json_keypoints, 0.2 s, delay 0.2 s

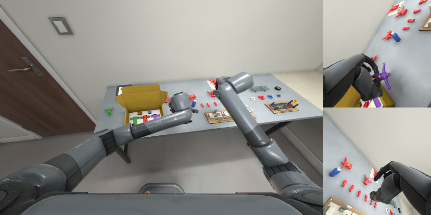R 623 -351 209, 20 -30 -93, 98 4 19, 19, tips 17 22 124, 26 70 125, 6 43 74, -13 40 67. L 548 -73 105, -1 21 -98, -99 14 4, 9, tips 16 -28 108, 25 -62 109, 6 -45 63, -14 -43 57. Base. Head 0 50. Camera 127 1 645, 64 0 -77, 0 -100 0
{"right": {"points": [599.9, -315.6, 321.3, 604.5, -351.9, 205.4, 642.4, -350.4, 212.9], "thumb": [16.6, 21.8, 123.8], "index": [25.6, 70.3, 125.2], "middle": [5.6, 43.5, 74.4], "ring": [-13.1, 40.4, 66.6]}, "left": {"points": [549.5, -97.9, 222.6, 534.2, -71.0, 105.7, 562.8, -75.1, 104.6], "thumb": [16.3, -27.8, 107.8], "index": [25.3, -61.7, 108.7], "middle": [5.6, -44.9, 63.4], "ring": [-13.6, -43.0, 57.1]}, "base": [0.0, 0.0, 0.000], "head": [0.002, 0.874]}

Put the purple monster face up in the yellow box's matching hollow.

{"right": {"points": [599.8, -315.2, 320.6, 604.6, -351.7, 204.7, 642.4, -350.1, 212.2], "thumb": [16.5, 21.6, 123.9], "index": [26.1, 70.3, 125.2], "middle": [5.6, 43.7, 73.7], "ring": [-13.3, 40.4, 66.7]}, "left": {"points": [549.9, -140.0, 152.7, 529.7, -117.4, 36.1, 549.4, -119.6, 34.0], "thumb": [17.0, -31.5, 105.9], "index": [25.3, -57.3, 107.0], "middle": [5.6, -44.9, 63.3], "ring": [-13.4, -42.5, 57.8]}, "base": [0.1, 0.0, 0.000]}
